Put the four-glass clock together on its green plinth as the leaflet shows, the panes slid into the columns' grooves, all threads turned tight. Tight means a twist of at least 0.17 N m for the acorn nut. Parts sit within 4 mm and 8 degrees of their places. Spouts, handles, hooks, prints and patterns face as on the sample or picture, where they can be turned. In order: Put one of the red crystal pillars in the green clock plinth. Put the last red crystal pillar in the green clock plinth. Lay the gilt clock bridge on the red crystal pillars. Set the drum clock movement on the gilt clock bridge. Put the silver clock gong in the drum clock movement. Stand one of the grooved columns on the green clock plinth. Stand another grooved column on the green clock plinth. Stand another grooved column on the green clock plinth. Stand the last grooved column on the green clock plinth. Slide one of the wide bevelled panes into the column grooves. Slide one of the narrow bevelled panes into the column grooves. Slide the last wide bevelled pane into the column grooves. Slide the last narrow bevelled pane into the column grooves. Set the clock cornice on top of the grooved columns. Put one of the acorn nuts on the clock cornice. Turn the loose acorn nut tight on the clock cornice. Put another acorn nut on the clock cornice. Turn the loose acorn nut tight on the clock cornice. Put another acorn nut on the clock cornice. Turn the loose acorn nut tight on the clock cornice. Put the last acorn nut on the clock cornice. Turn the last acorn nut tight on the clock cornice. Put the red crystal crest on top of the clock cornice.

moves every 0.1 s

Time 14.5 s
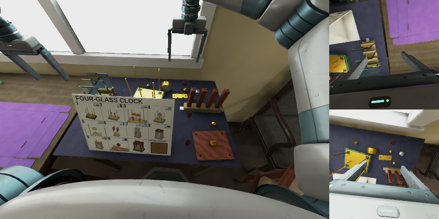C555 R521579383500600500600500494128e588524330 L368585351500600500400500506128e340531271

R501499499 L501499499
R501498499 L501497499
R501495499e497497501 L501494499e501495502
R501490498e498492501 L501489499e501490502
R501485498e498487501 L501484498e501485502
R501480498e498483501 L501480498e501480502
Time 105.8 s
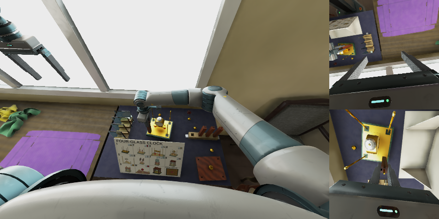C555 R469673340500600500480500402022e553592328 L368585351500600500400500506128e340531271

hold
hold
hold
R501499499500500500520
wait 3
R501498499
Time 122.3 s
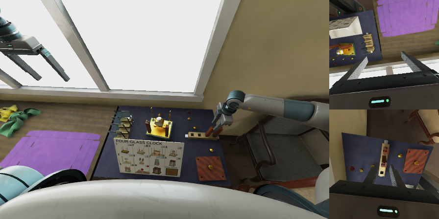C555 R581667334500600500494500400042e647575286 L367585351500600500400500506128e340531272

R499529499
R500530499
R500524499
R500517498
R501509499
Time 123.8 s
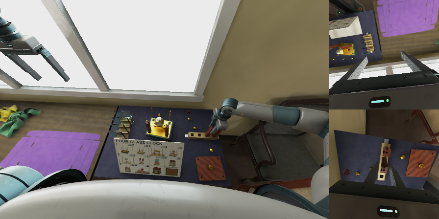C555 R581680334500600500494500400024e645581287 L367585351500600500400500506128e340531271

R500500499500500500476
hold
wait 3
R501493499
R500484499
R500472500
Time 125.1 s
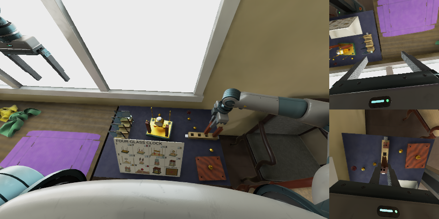C555 R574663335500600500484500401022e644575291 L367585351500600500400500506128e339531272

R452467513500522500500
R450467512500523500500
R451466512500523500500
R451466512500523500500e464493538
R451466512500523500500e462491537
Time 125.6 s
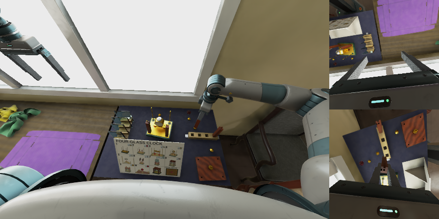C555 R552649341500600500451500413022e630574307 L368585351500600500400500506128e340531271

R450466513500523501500e459490536
R451467512500523501500
R451467512501523500500
R451466512501522500500
R451466512501522500500
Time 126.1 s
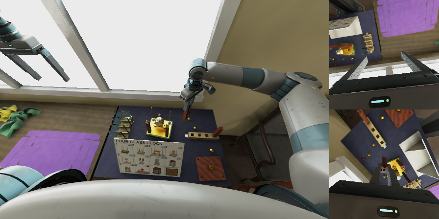C555 R530634347500600500424500435022e611569322 L368585351500600500400500506128e340531271

R451468512500523501500
R451471512500523501500
R452476512500523500500
R452481512501522500500
R451484512501523500500
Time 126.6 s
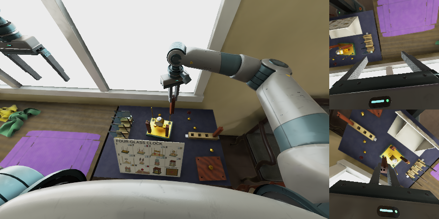C555 R508622353500600499406500466022e589564332 L368585351500600500400500506128e340531271

R451485512501523501500
R451486512501523501500
R452489512501523500500
R452495512501522500500
R454502512501521500500
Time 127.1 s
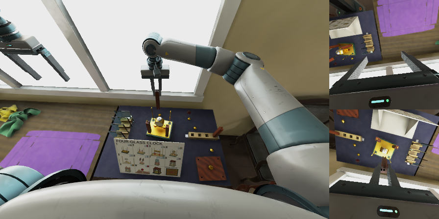C555 R485617359501600500400501501022e567560336 L368585351500600500400500506128e340531271

R462512509501518501500
R473519506501513501500
R486520503500507501500
R495516501
R500509499
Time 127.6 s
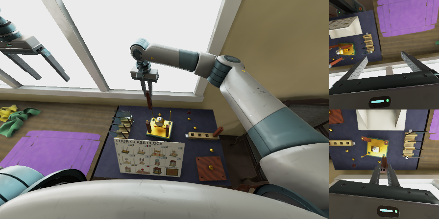C555 R474624362500600500402500520022e555564336 L368585351500600500400500506128e341531271

R501503498
R501500498501500500500
hold
hold
hold
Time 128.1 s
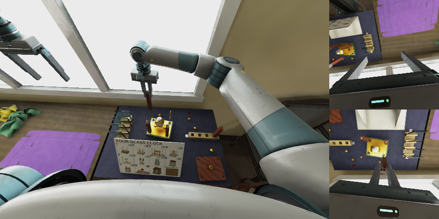C555 R473625362500600500402500520022e555565336 L368585351500600500400500506128e340531271

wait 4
R502498498
hold
hold
hold
R501499499
R502499501
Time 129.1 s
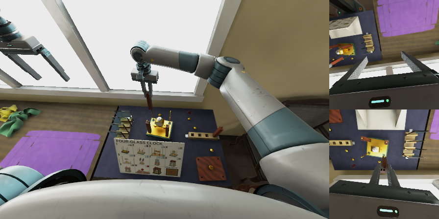C555 R474625362500600500402500520022e555564336 L368585351500600500400500506128e340531271

R502499503
R503499504
R503499504
R502499504
R502499505
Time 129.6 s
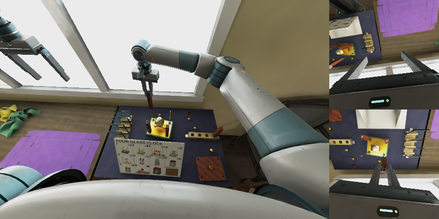C555 R474625364500600500402500520022e555564336 L368585351500600500400500506128e340531271

R502499505
R503499504
hold
R502500500
R501502499
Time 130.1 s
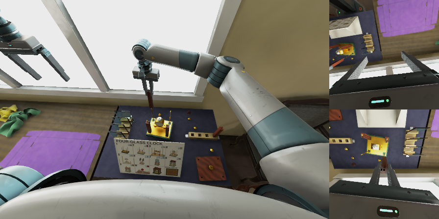C555 R475626366500600500402500520022e555564336 L368585351500600500400500506128e340531271

R501504499
R501505499
R501505499
R501505498
R501504498
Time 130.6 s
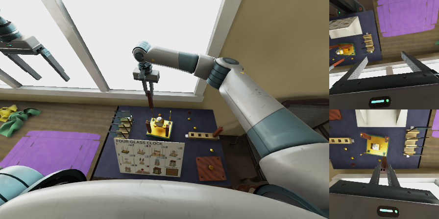C555 R475628366500600500402500520022e555565336 L368585351500600500400500506128e340531271

hold
hold
hold
R501511498
R501524498
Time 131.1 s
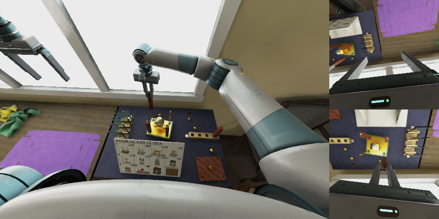C555 R475631366500600500402500520022e555566336 L368585351500600500400500506128e340531271

R501535498
R502539499
R501542499
R501542499
R501542498
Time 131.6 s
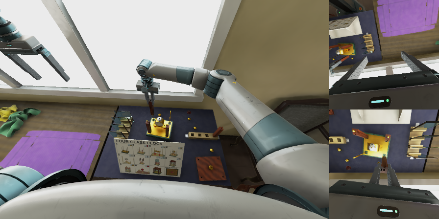C555 R475650366500600500402500520022e554576334 L368585351500600500400500506128e340531271

R501541498
R502541499
R501541499
R501537499
R501531498
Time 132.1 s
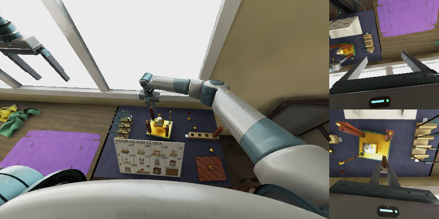C555 R475668366500600500402500520022e552586330 L368585351500600500400500506128e340531271

R501522498
R501514499
R501507499
hold
hold
R501500498500500500520
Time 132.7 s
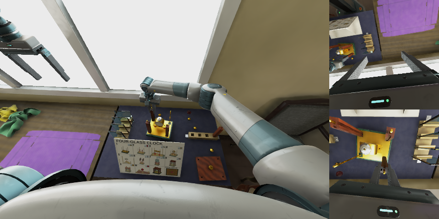C555 R475673366500600500402500520022e550590329 L368585351500600500400500506128e340531271

hold
hold
R501499499
R501496499
R501486499
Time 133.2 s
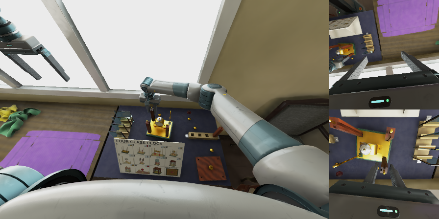C555 R475673366500600500402500520042e550590329 L368585351500600500400500506128e340531271

R501473499
R502462499
R503456498
R511459496
R522468493
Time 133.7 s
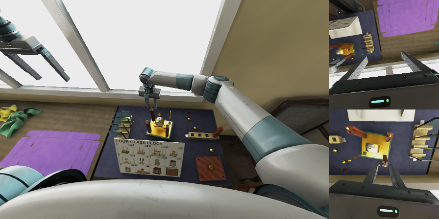C555 R477657365500600501402500520042e555582332 L368585351500600500400500506128e341531271

R538479488499499500500
R551488485500498500500
R559495483500498500500
R563500481499497500500
R564502480
